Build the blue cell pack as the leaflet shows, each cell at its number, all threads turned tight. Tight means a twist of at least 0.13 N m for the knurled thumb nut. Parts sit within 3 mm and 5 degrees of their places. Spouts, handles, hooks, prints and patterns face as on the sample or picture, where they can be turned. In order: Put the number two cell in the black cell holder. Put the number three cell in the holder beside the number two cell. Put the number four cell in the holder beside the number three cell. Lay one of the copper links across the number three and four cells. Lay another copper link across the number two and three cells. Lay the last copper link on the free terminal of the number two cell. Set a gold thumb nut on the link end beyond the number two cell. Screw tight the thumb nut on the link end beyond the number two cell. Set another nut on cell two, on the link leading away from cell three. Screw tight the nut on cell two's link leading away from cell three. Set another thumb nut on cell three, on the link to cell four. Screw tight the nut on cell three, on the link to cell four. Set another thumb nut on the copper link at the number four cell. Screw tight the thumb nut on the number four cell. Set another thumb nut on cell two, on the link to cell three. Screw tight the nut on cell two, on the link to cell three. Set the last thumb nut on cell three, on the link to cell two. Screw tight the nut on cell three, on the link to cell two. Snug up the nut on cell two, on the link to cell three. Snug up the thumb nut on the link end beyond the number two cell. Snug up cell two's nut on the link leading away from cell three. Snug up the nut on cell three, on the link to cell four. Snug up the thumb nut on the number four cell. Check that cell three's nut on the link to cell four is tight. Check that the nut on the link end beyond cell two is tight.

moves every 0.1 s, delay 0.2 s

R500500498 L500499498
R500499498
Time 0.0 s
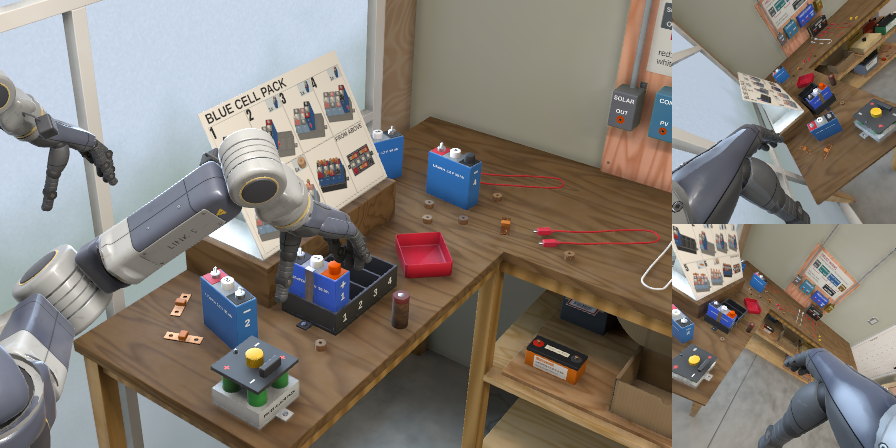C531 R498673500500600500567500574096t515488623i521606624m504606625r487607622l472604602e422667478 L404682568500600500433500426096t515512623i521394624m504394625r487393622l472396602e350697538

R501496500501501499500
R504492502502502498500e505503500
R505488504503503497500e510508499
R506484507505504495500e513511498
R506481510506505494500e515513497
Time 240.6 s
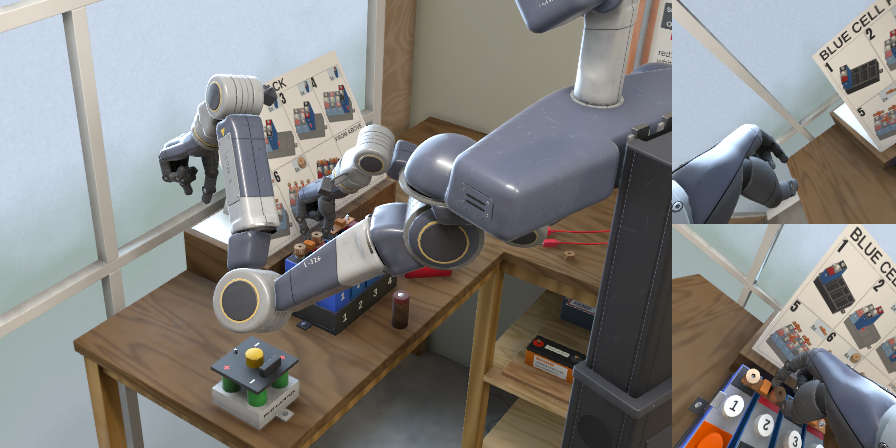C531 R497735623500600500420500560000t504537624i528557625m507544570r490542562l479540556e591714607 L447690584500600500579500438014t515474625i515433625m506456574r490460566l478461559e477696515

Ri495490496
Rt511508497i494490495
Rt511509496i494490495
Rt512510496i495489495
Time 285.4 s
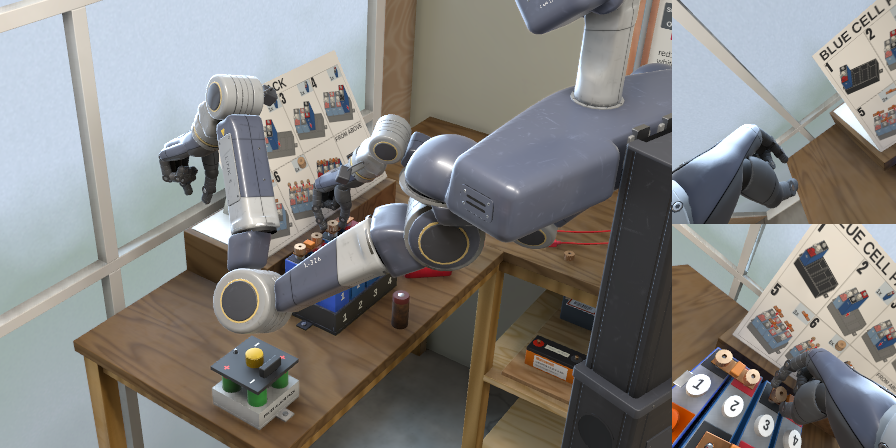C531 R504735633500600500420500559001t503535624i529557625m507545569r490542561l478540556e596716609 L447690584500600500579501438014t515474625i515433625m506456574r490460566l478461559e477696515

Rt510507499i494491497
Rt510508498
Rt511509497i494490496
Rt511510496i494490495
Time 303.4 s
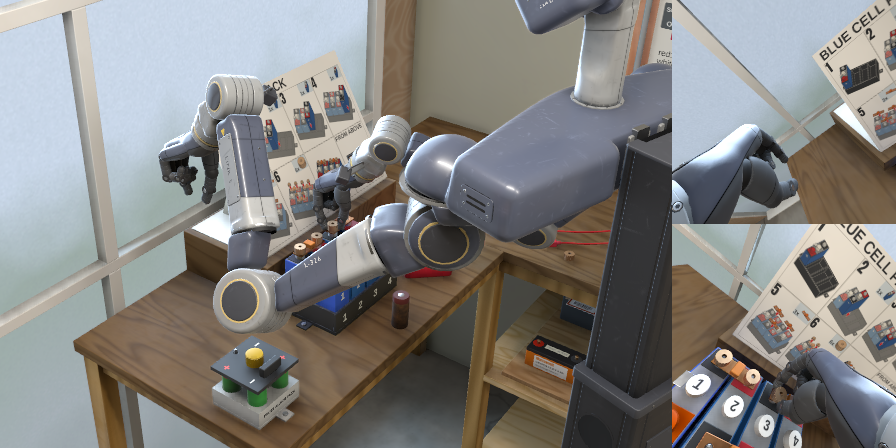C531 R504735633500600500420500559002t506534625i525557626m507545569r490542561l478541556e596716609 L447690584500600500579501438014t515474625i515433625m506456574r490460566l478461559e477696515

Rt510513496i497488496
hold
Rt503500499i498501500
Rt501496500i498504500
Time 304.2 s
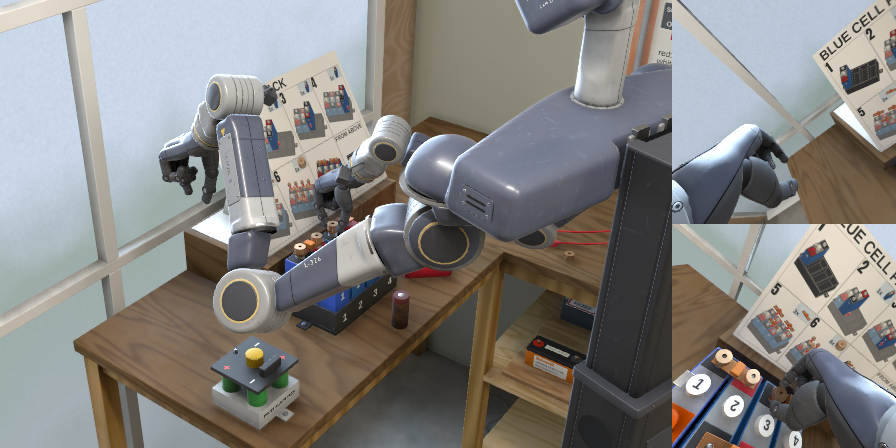C531 R504735633500600500420500559011t517529624i515563626m507545570r490542561l478540556e596716609 L447690584500600500579501438014t515474625i515433625m506456574r490460566l478461559e477696515

Rt487507500i512494500
Rt495508499i506492499
Rt504511499i498490498
Rt510513498i494487496
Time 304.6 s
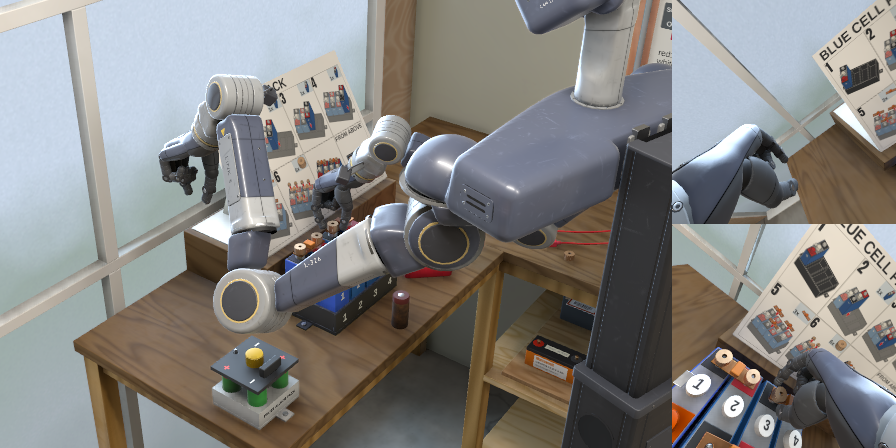C531 R504735633500600500420500559008t504530625i528562626m507545569r490542561l478540556e596716609 L447690584500600500579501438014t515474625i515433625m506456574r490460566l478461559e477696515

Rt511509499i494490497
hold
Rt510508498i494491496
Rt510508498
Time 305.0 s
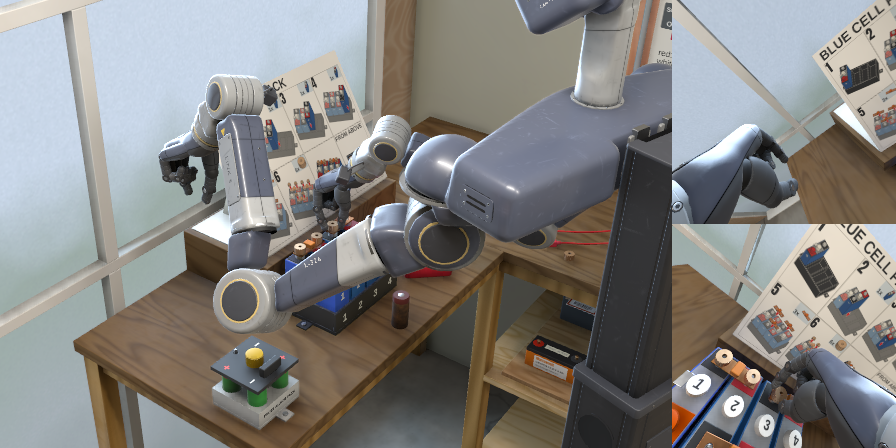C531 R504735633500600500420500560000t505536624i528556625m507545569r490542561l478540556e596716609 L447690584500600500579501438014t515474625i515433625m506456574r490460566l478461559e477696515

Rt511509497i494490496
Rt512510497i495490496
R502500499t512511496i495489496
Rt511513496i495489496
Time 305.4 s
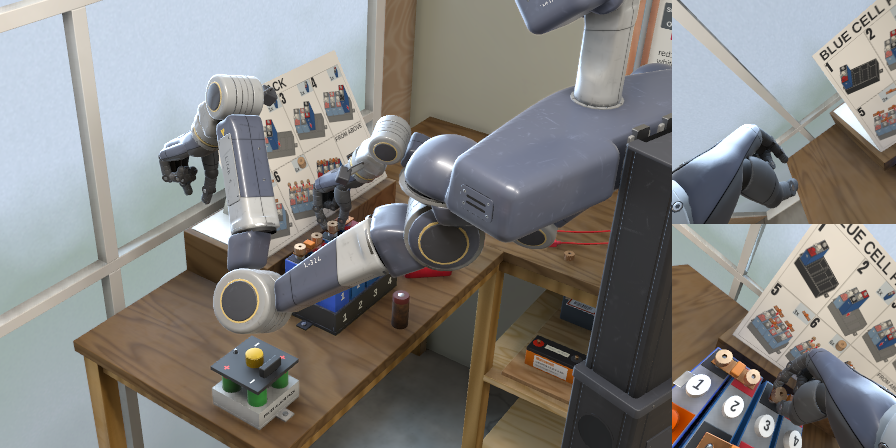C531 R504735633500600500420500559003t507533625i524558626m507545569r490542561l478540556e596716609 L447690584500600500579501438014t515474625i515433625m506456574r490460566l478461559e477696515

hold
Rt504500499i497500499
Rt502498499i499502499
Rt501496499i499504499
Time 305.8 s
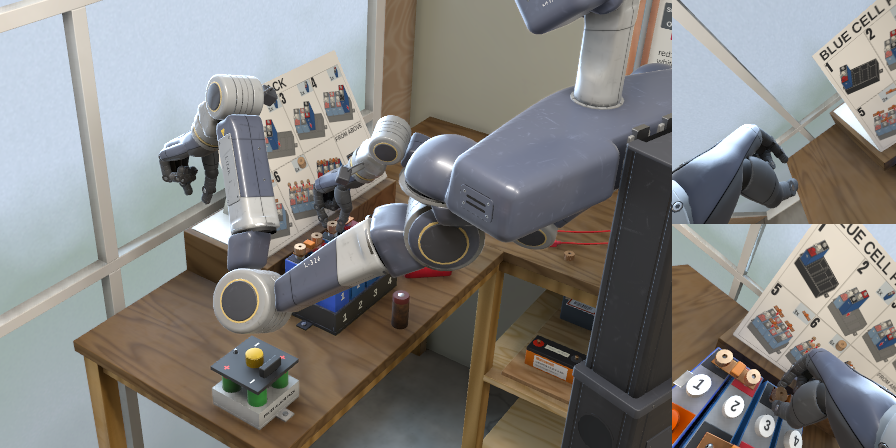C531 R504735633500600500420500559007t515531625i516561626m507545569r490542561l478540556e596716609 L447690584500600500579501438014t515474625i515433625m506456574r490460566l478461559e477696515

Rt498496500i501503500
Rt493498500i507501500
Rt487503500i512497500
Rt486506500i513494500
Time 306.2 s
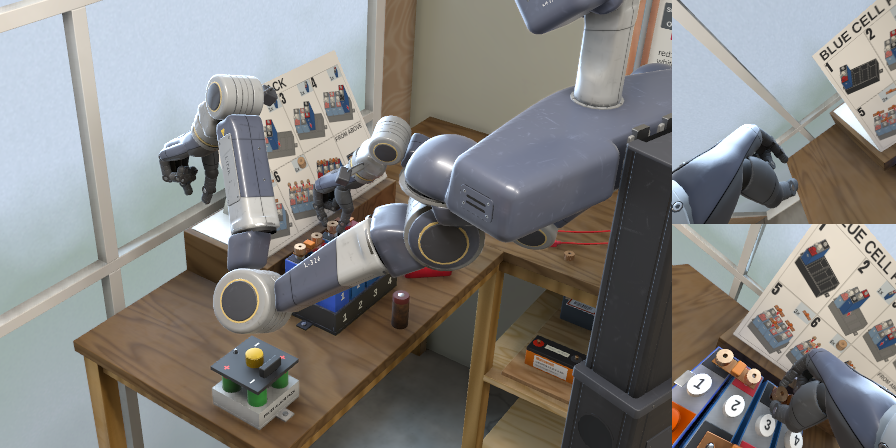C531 R504735632500600500420500559012t517528624i515565625m507545570r490542561l478540556e596717609 L447690584500600500579501438014t515474625i515433625m506456574r490460566l478461559e477696515

Rt491508500i508493500
Rt500510500i501491499
Rt508512499i495488497
Rt510512498i493487496
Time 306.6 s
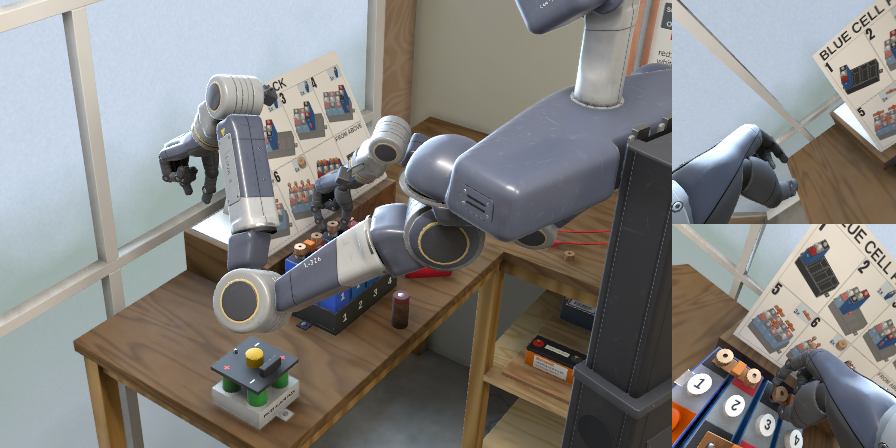C531 R504735632500600500420500559006t502532624i529560626m507545569r490542561l478540556e596716609 L447690584500600500579501438014t515474625i515433625m506456574r490460566l478461559e477696515

Rt511507499i494491497
hold
Rt511508498i494491496
Rt511509497
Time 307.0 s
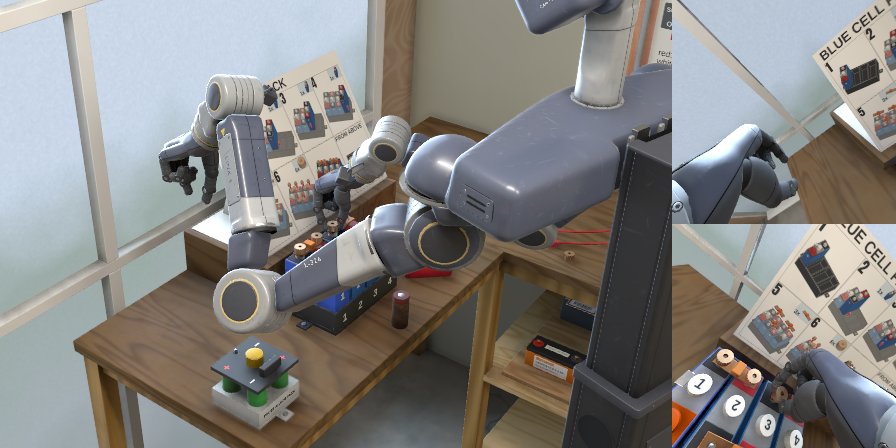C531 R504735632500600500420500559000t504536624i527556626m507545569r490542561l478540556e596716609 L447690584500600500579501438014t515474625i515433625m506456574r490460566l478461559e477696515

Rt511510496i494490495
Rt511512496
Ri496488496
Rt507514496i497487496
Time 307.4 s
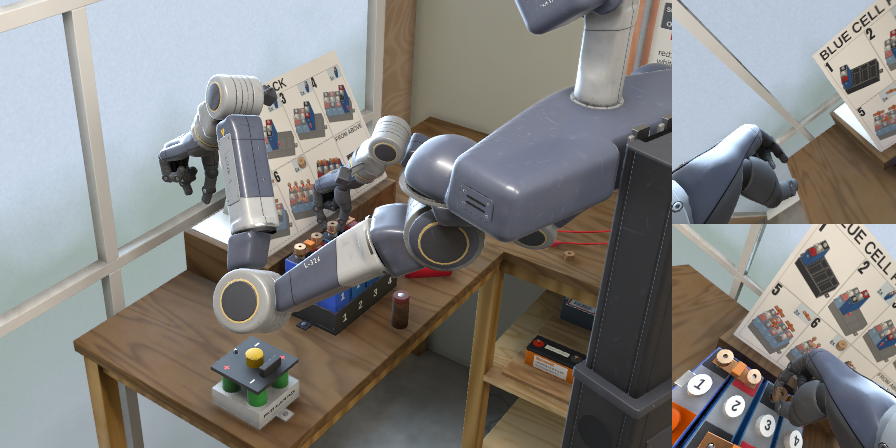C531 R504735632500600500420500559005t510532625i523559626m507545569r490542561l478540556e596716609 L447690584500600500579501438014t515474625i515433625m506456574r490460566l478461559e477696515

hold
Rt500499499i497501499
Rt499495499i499504499
Rt497495499
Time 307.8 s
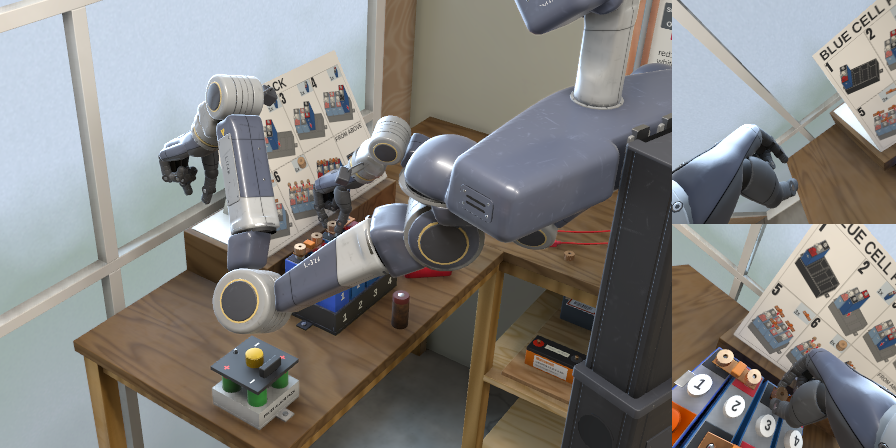C531 R504735632500600500420500559006t519532625i516561626m507545569r490542561l478540556e596716609 L447690584500600500579501438014t515474625i515433625m506456574r490460566l478461559e477696515

Rt493497500i505502500
Rt488501500i510499500
Rt486505500i514495500
Rt489508500i510493500
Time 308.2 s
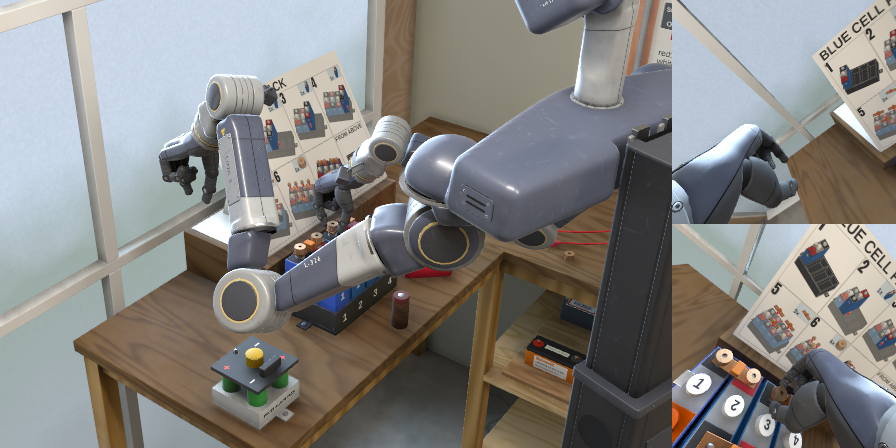C531 R504735633500600500420500560013t516527624i516565625m507545570r490542561l478540556e596717609 L448690584500600500579501438014t515474625i515433625m506456574r490460566l478461559e477696515

Rt497509500i504492499
Rt505511499i497489498
Rt509512498i493487496
Rt511508499i494491497
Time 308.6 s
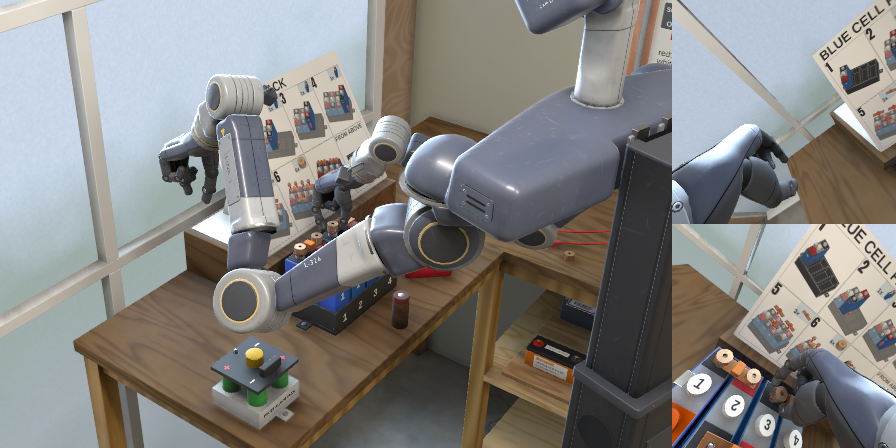C531 R504735633500600500420500560003t502533624i530558626m507545569r490542561l478540556e596716609 L447690584500600500579501438014t515474625i515433625m506456574r490460566l478461559e477696515

hold
Ri495492497
Rt510509497i495491496
Rt511510497i495491496
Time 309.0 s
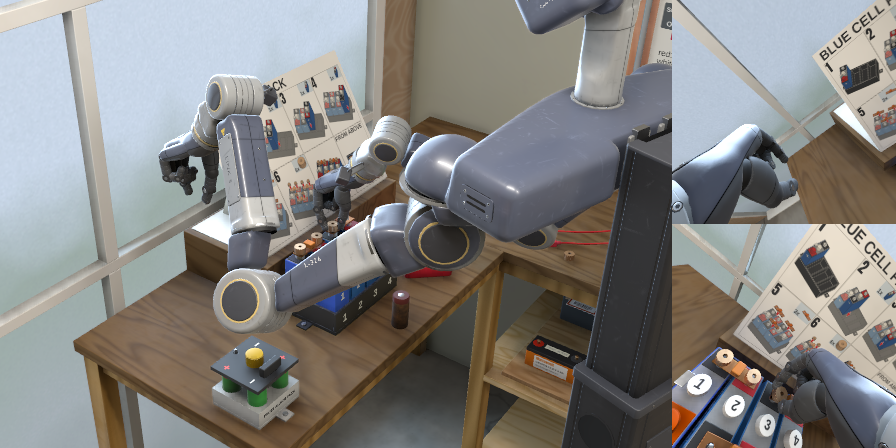C531 R504735633500600500420500559001t506535625i526556626m507545569r490542561l478540556e596716609 L447690584500600500579501438014t515474625i515433625m506456574r490460566l478461559e477696515

R502500500t511511496i495490496
Ri495489496
Rt509512496i495488496
hold
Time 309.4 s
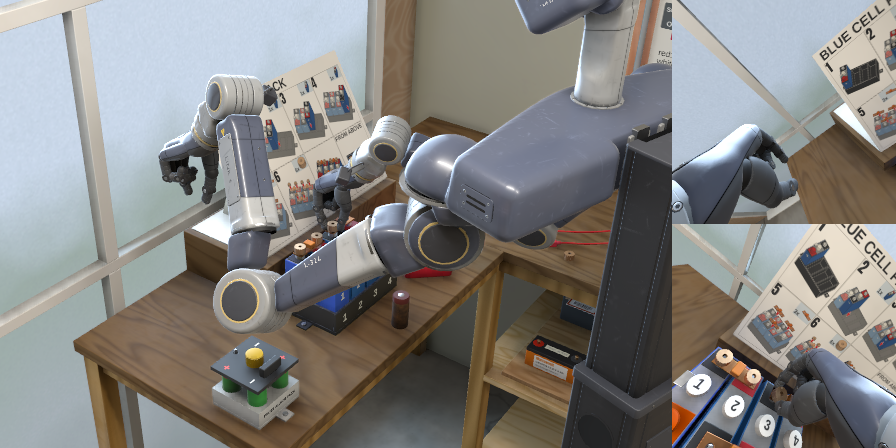C531 R504735633500600500420500559005t510532625i522559626m507545569r490542561l478540556e596716609 L447690584500600500579501438014t515474625i515433625m506456574r490460566l478461559e477696515

Rt503499499i498501499
Rt501497499i499503499
Rt500495499i499504499
Rt497497500i503503500
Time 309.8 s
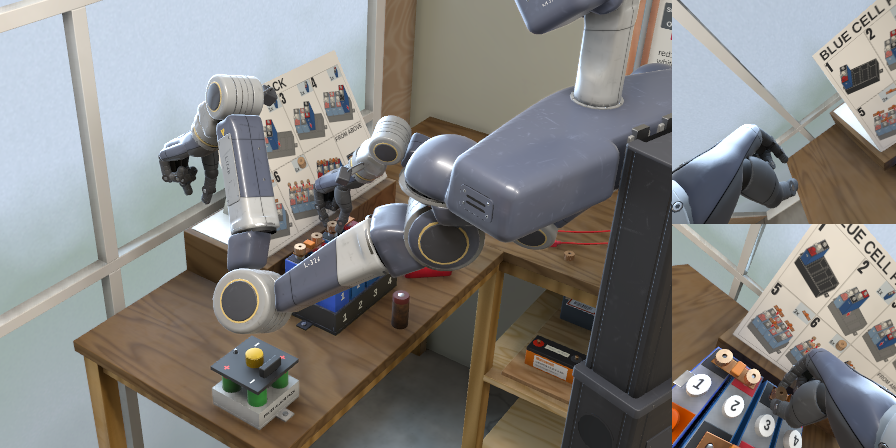C531 R504735633500600500420500559007t517531625i515561626m507545570r490542561l478540556e596717609 L447690584500600500579501438014t515474625i515433625m506456574r490460566l478461559e477696515

Rt491499500i508501500
R501499500t487504500i513497500
Rt486507500i512494500
Rt493508500i507492500
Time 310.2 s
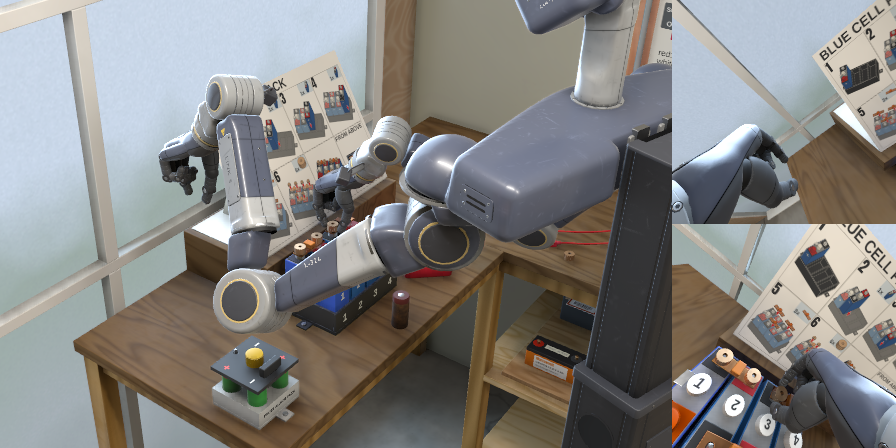C531 R504735633500600500420500559013t514527624i518565626m507545569r490542561l478540556e596717609 L447690584500600500579501438014t515474625i515433625m506456574r490460566l478461559e477696515

Rt502510500i499490499
Rt509512499i494487497
Rt510512498i493488496
Rt510507499i494491497
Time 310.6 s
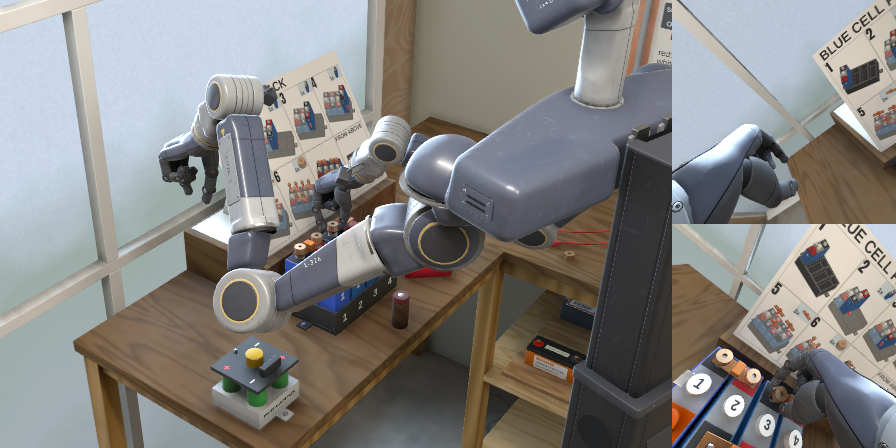C531 R504735633500600500420500559002t503535624i529557626m507545569r490542561l478540556e596716609 L447690584500600500579501438014t515474625i515433625m506456574r490460566l478461559e477696515

Rt511507498
Ri495491496
Rt511509497i495490495
Rt511510496i494490495
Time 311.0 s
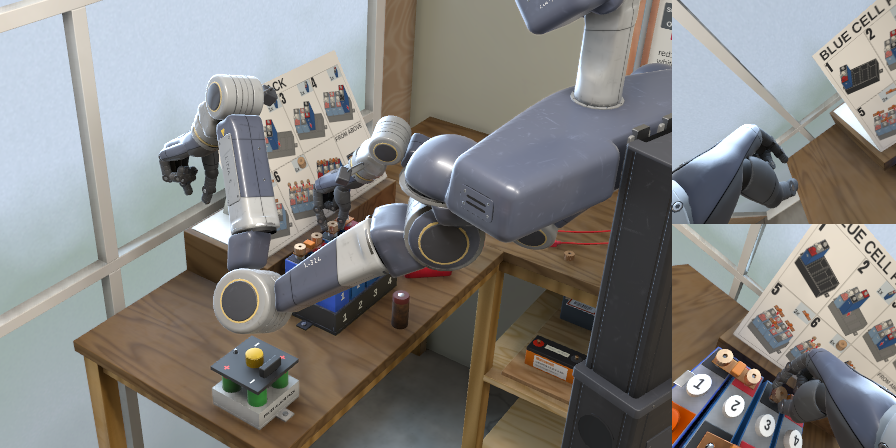C531 R504735633500600500420500559001t506535625i526557626m507545569r490542561l478540556e596716609 L447690584500600500579501438014t515474625i515433625m506456574r490460566l478461559e477696515

Rt511511496
Rt511512496i496488496
Ri498487496
Rt507514496
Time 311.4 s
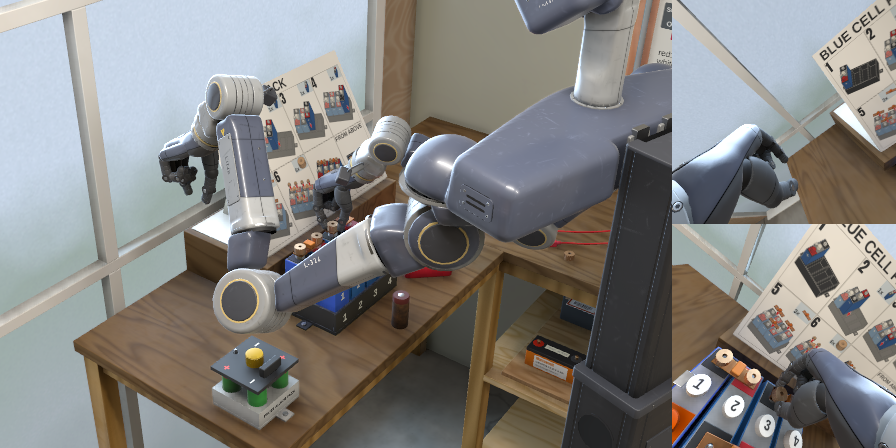C531 R504735633500600500420500559006t511531624i520560626m507545569r490542561l478540556e596717609 L447690584500600500579501438014t515474625i515433625m506456574r490460566l478461559e477696515

Rt502498500i498502500
Rt501495500i498504500
Rt499495499i500504499
Rt493498499i505502499
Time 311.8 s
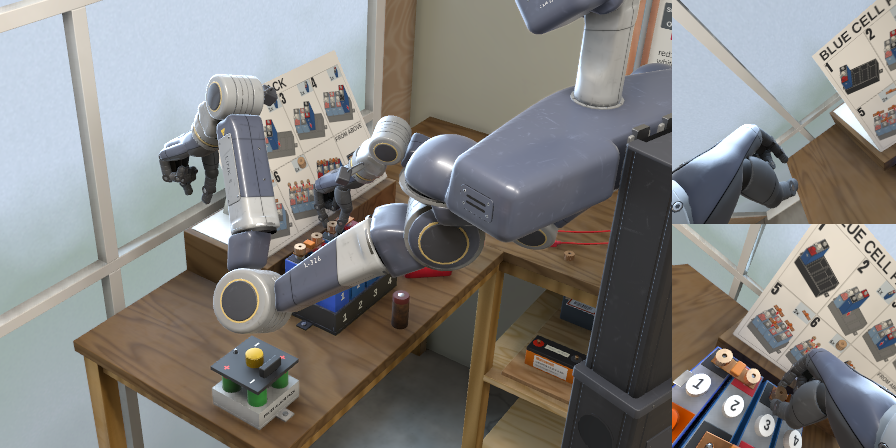C531 R504735633500600500420500559008t517531625i516562626m507545569r490542561l478541556e596717609 L447690584500600500579501438014t515474625i515433625m506456574r490460566l478461559e477696515

Rt488502500i511498500
Rt485506500i513495500
Rt490508500i509493500
Rt498509500i502491499
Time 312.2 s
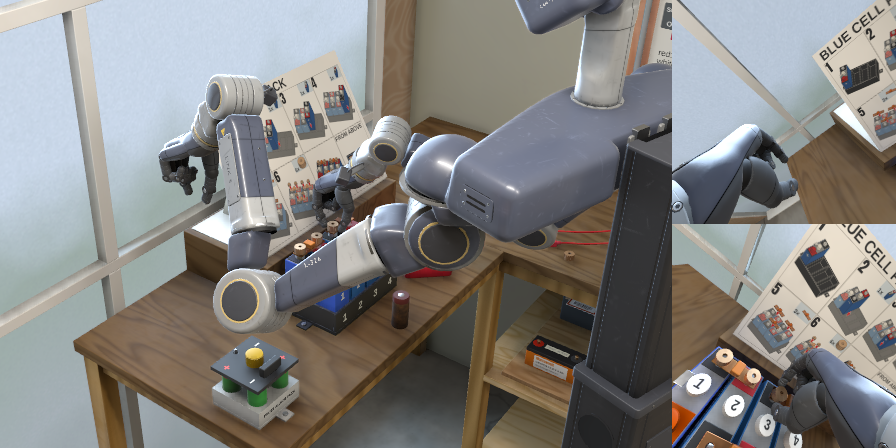C531 R504735633500600500420500559013t511527624i521565626m507545569r490542561l478540556e596717609 L447690584500600500579501438014t515474625i515433625m506456574r490460566l478461559e477696515

Rt507511499i496489497
Rt510513498i493487496
Rt511508499i495490497
Ri495491497
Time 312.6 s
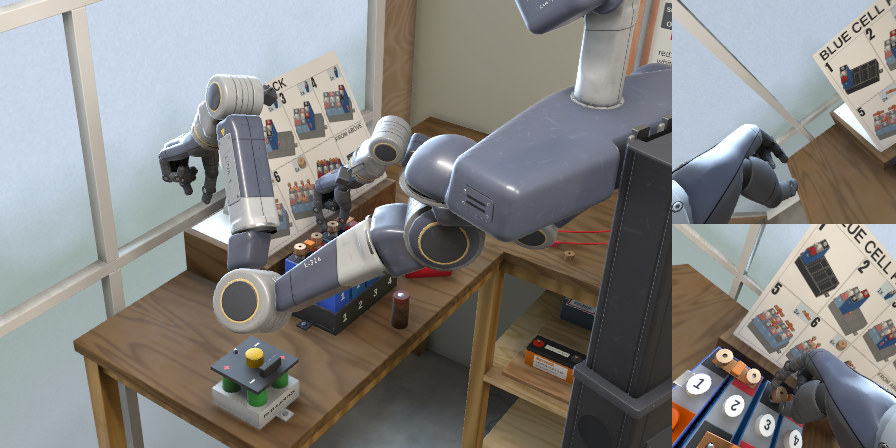C531 R504735633500600500420500559000t504535624i528556625m507545569r490542561l478540556e596716609 L447690584500600500579501438014t515474625i515433625m506456574r490460566l478461559e477696515

Rt511507498i495491496
Ri494491496
Rt511509497i494490496
Rt511511496i494489495
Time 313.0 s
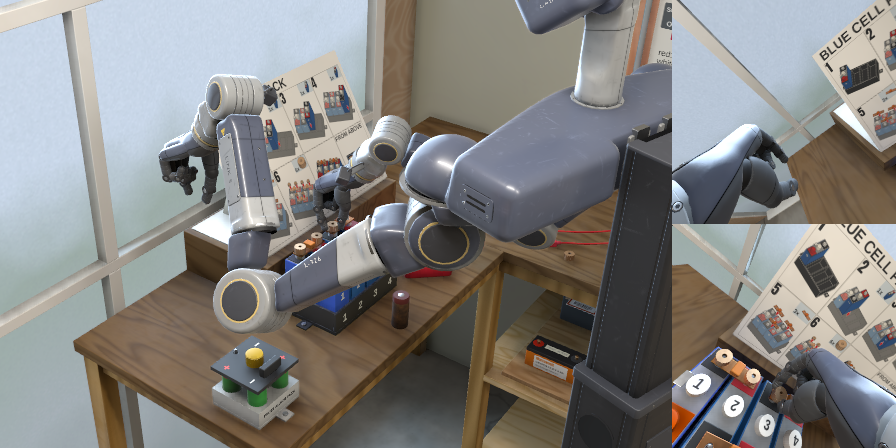C531 R504735633500600500420500560001t506535625i526557626m507545569r490542561l478540556e596716609 L447690584500600500579501438014t515474625i515433625m506456574r490460566l478461559e477696515

Rt511512496
Rt510513496i496488496
hold
Rt504499500i498501500
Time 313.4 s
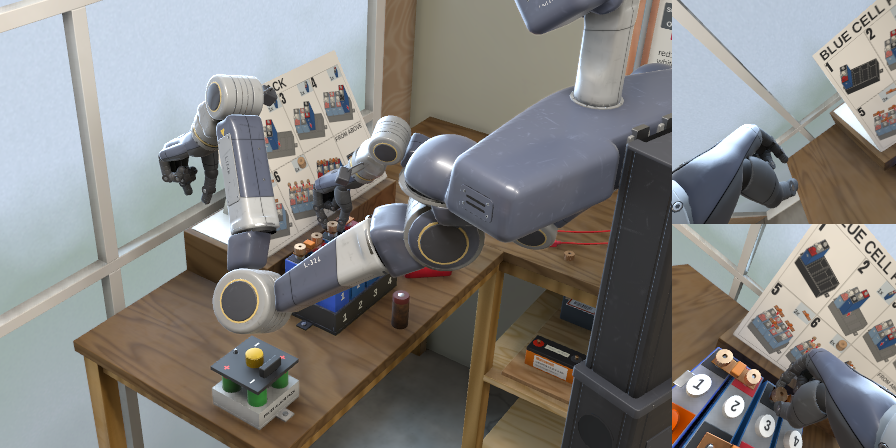C531 R504735633500600500420500559007t512531625i519560626m507545569r490542561l478540556e596716609 L447690584500600500579501438014t515474625i515433625m506456574r490460566l478461559e477696515

Rt502496499i500503499
Rt500496499i500504499
Rt496497500i504503500
Rt490500500i509500500
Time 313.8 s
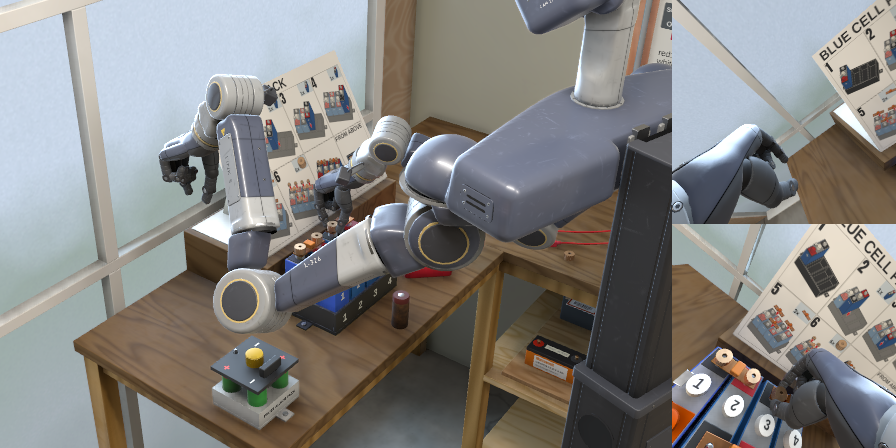C531 R504735633500600500420500559010t517529625i515563626m507545570r490542561l478540556e596717609 L447690584500600500579501438014t515474625i515433625m506456574r490460566l478461559e477696515

Rt486504500i513496500
Rt487507500i512493500
Rt495508500i505492500
Rt503511499i497490498
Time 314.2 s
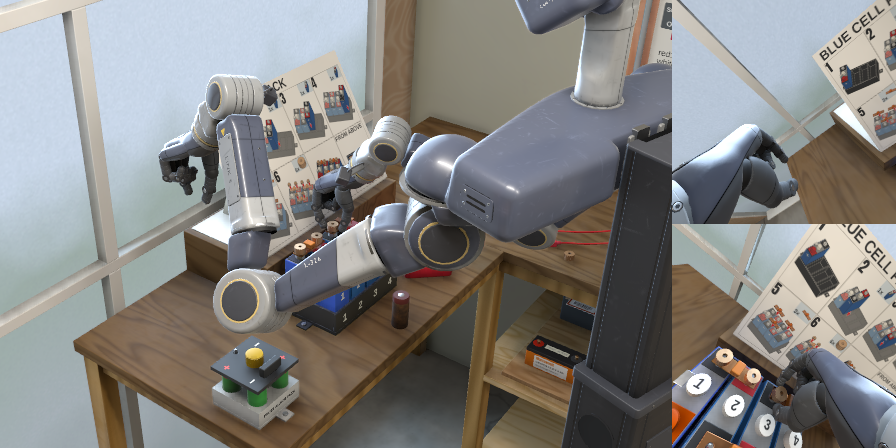C531 R504735633500600500420500559012t509528624i524564626m507545569r490542561l478540556e596716609 L447690584500600500579501438014t515474625i515433625m506456574r490460566l478461559e477696515

Rt509513498i493487496
Rt511509499i494490497
hold
Rt511508498i495491496
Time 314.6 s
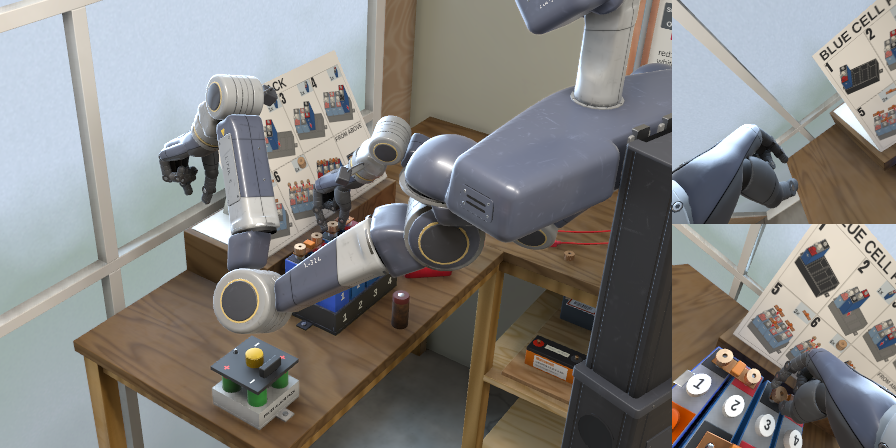C531 R504735633500600500420500559000t504536624i528556625m507545569r490542561l478540556e596716609 L447690584500600500579501438014t515474625i515433625m506456574r490460566l478461559e477696515

Ri494491496
Rt511509497i494490495
Rt511510496i494490495
Rt511512496i495489495
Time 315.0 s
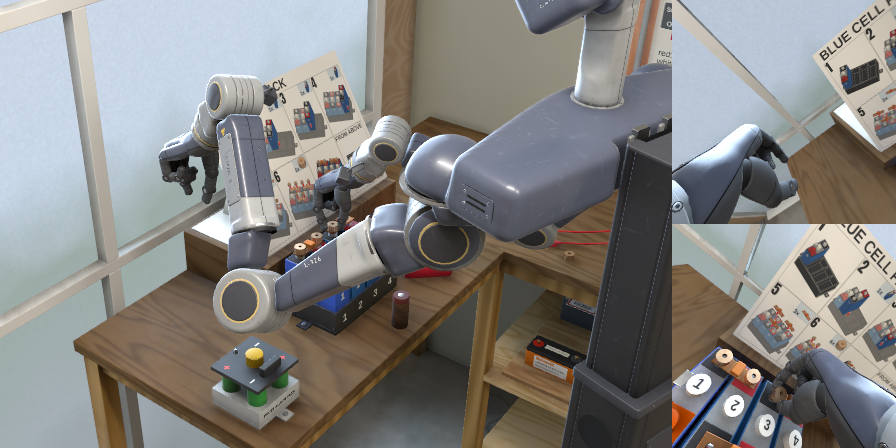C531 R504735633500600500420500559003t507534625i526558626m507545569r490542561l478540556e596716609 L447690584500600500579501438014t515474625i515433625m506456574r490460566l478461559e477696515

R502500500i495488496
Rt507514496
Rt502500499i497500500
Rt500497500i499502500
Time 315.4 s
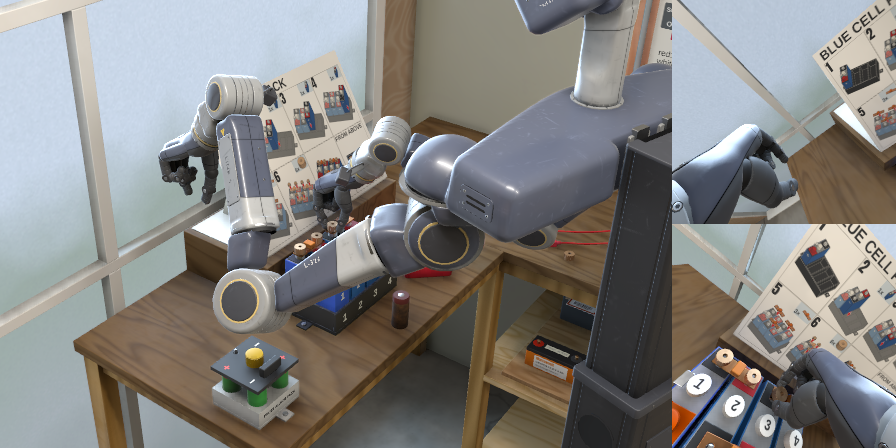C531 R504735633500600500420500559007t515531625i518561626m507545569r490542561l478540556e596717609 L447690584500600500579501438014t515474625i515433625m506456574r490460566l478461559e477696515

Rt499495500i499504500
Rt497497500i502503500
Rt492499500i507501500
Rt487503500i512498500
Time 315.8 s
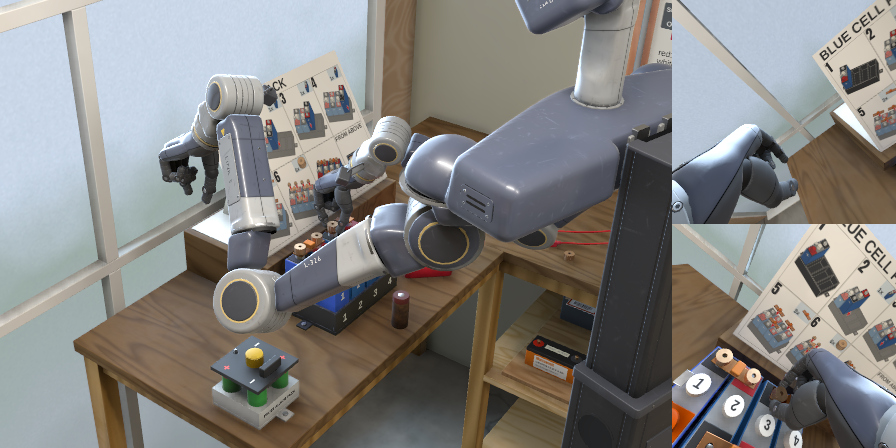C531 R504735633500600500420500560011t518528625i515563626m507545570r490542561l478540556e596717609 L447690584500600500579501438014t515474625i515433625m506456574r490460566l478461559e477696515

Rt486506500i513494500
Rt491508499i508493499
Rt500510499i501491498
Rt508512499i495488497
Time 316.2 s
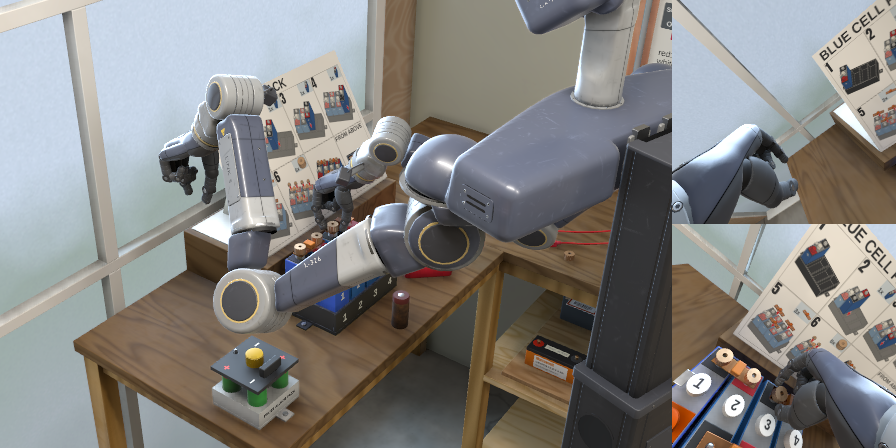C531 R504735633500600500420500560010t505529625i526563626m507545569r490542561l478541556e596717609 L447690584500600500579501438014t515474625i515433625m506456574r490460566l478461559e477696515

Rt510512498i493487496
Rt510507499i494491497
Rt510507499
Rt511507498i494491496
